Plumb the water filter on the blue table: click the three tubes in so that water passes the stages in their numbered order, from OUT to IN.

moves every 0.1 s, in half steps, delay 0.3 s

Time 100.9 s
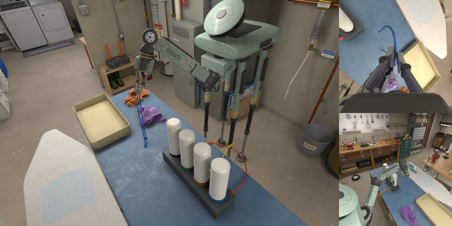C540 R451633460467590471406467506006e538639479

hold
hold
hold
hold
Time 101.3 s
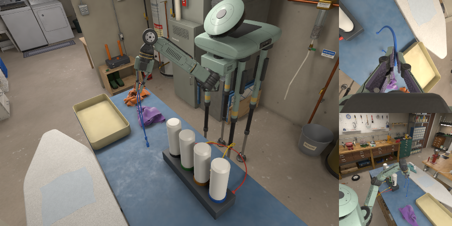C540 R451633460467590471406467506006e538639479

hold
hold
hold
hold
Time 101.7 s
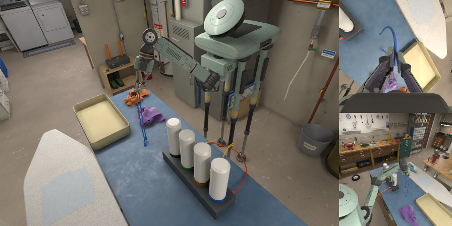C540 R451633460467590471406467506006e538639479

hold
hold
hold
hold
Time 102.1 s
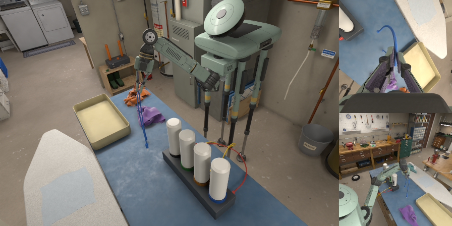C540 R451633460467590471406467506006e538639479

hold
R494498500501498502500
R485498500501496504500
R472496503502492506500
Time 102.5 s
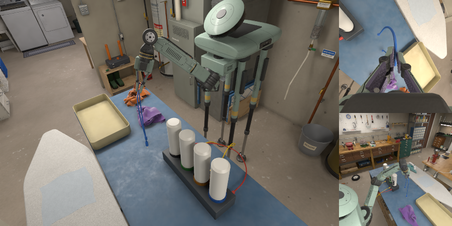C540 R451633460467590471406467506006e538639479

R458494505503488510500
R442494507505484513500
R433496511508482516500
R429500523511478518500
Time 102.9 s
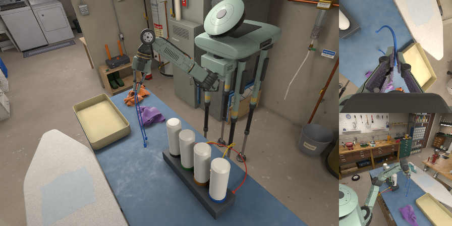C540 R447633460465589470407464502006e536639480

R439508535514476515500e463500516
R481526546514480507500
R527542549512490497500
R554552540510498491500
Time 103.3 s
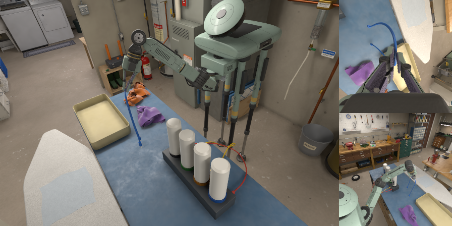C540 R433633464460587471412454485006e526639483

R564556533510502489500e548528463
R565560528507502488500e553528465
R567560526505504488500
R564562525503504489500
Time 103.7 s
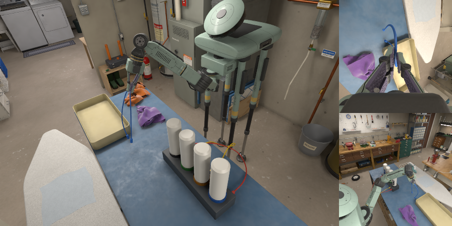C540 R438642474463590475413457475006e529643480

R564566523503504489500
R561566521503504489500e550532477
R559568522503504489500e565512487
R557568522506504490500e563512490
